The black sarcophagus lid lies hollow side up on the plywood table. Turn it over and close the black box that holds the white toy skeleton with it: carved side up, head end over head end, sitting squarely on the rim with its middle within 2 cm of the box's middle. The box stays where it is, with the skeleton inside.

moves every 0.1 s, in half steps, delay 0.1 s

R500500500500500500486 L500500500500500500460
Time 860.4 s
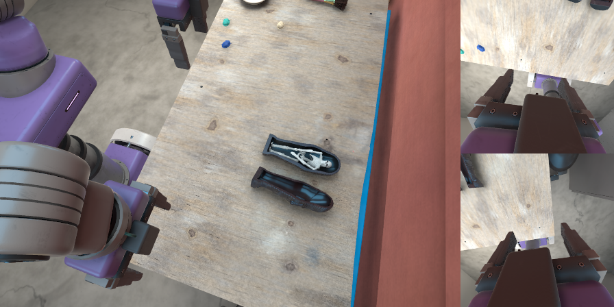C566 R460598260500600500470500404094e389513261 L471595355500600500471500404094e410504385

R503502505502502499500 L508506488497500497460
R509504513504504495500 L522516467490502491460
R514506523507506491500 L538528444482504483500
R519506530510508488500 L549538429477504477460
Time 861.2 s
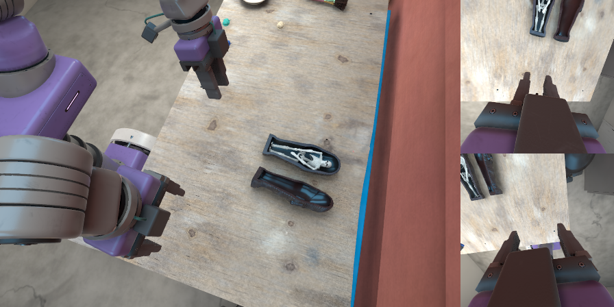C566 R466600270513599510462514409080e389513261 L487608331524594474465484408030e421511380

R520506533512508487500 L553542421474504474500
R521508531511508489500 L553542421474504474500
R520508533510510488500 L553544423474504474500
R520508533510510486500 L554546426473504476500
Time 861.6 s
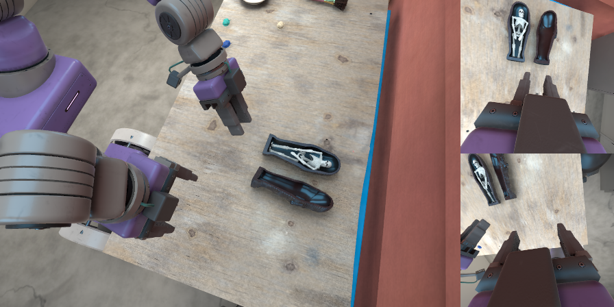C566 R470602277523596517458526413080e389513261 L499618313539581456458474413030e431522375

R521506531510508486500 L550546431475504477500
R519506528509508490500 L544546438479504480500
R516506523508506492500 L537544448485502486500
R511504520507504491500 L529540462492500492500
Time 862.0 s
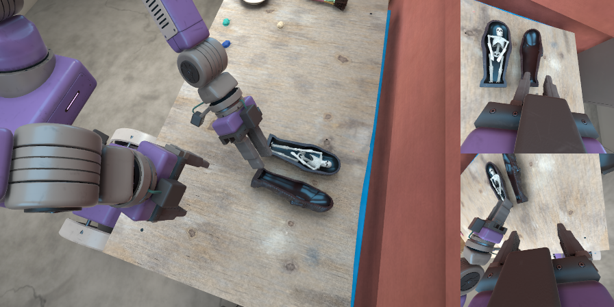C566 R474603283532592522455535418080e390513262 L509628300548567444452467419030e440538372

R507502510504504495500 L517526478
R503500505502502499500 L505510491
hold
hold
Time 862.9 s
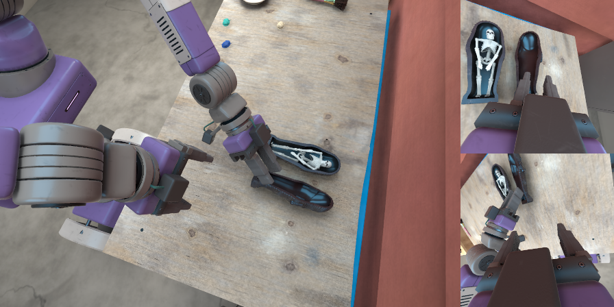C566 R475604285535591523455538419080e390513261 L513634295550566443451467419030e444548367

L519528476
L516522481500500500495
L511516489
L507510491
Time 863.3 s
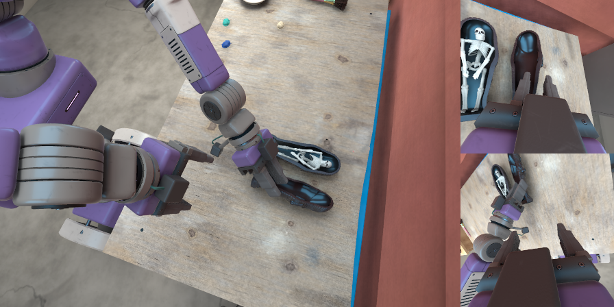C566 R475604285535591523455538419080e390513261 L517640290549566443451467419030e445555364

hold
L501500498
hold
L500500500500500500475
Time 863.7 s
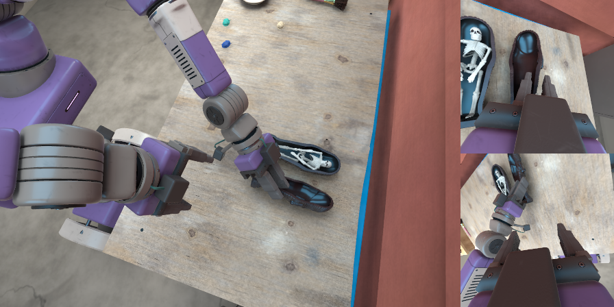C566 R475604285535591523455538419080e390513261 L517641289550566443451467419025e445556363

hold
hold
L500502500
hold
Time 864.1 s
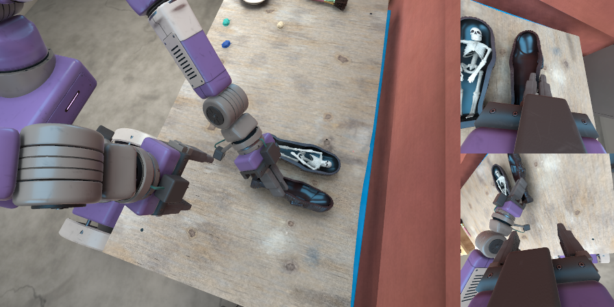C566 R475604285535591523455538419080e390513261 L517641289550566443451467419009e445556363

hold
R506502508503502497500 L501482502498500501500
R510502517504504493500 L500464506495500505500
R514504525507506491500 L503456511485498508500
R517504530510508488500 L502464515475498514500
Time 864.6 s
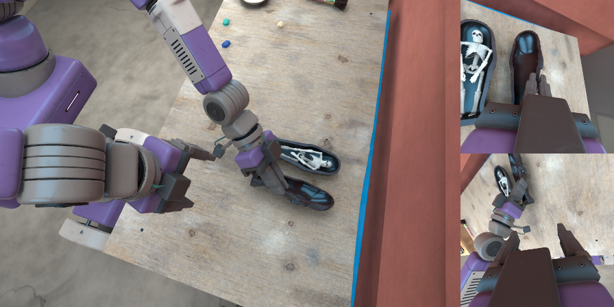C566 R477604287538589525455541421080e391514262 L517636290548565441453463420009e445554369

R519508530510510488500 L505466520470496517500
R519506528510510488500 L506468522469496516500
R519504528510508488500 L504470524466496518500
R519504528511508489500 L505472526466496518500
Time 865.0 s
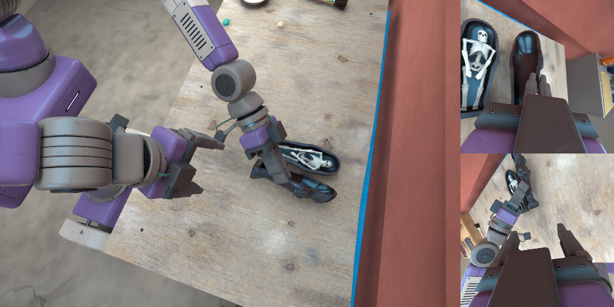C566 R481605293548583528453551428080e393515263 L518629294542557429461441430009e446565386

R519506530511508489500 L507474527466496518500
R519508528510508488500 L505476528468494518500
R519506528510508488500 L502478530468494518500
R519506528510508488500 L502480530466496518500
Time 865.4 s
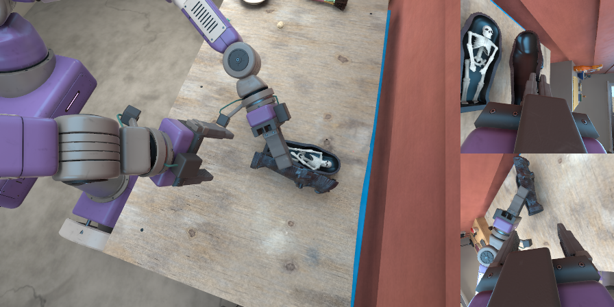C566 R486607300557576531454561435080e395517263 L519624301537543418474420446009e443577397

R520506526510508488500 L504484530466496518500
R520506526510508488500 L504484532468496518500
R520508526510510488500 L502484532468496518500
R520508526510508488500 L504486532468496518500
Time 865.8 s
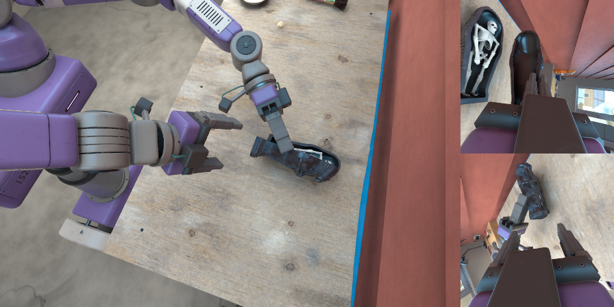C566 R490608306565569532456569443080e399520265 L520620308535527410488406467009e439589403

R522508527510508488500 L504490532468496518500
R523506523510508488500 L504490532468496518500
R522508525510508488500 L502490532468496518500
R521510522510508488500 L502492532468496518500
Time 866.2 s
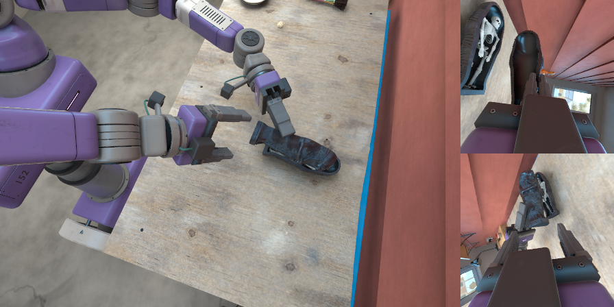C566 R495610311573560533459577451080e403525266 L520618315535510407502400491009e435598406

R521508520510508488500 L502494532468496518500
R520508516509508490500 L501494527470496517500
R517508513507506491500 L500496523478496513500
R512506510506504493500 L500498516483498510500
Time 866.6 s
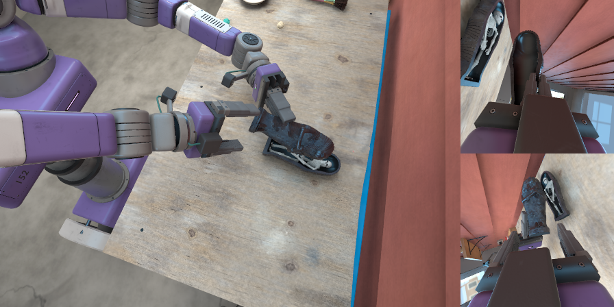C566 R499612316579552532462583459080e407531267 L521617322538493408515402513009e431605406

R507504504 Le491518495
R502502501501502498500 L499498502496500501500
L500498500
hold
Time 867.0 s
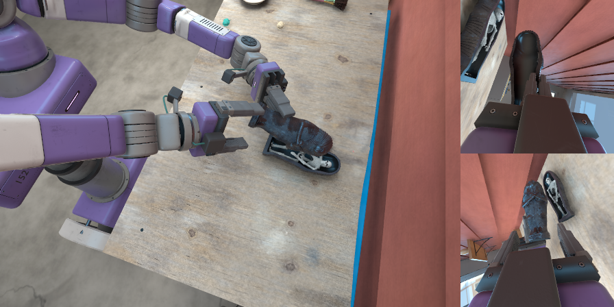C566 R501613317581549531464585461080e408532267 L521617324539489409518404519009e430608406

R502500501
R511506505
R522514512499500502500
R531518517
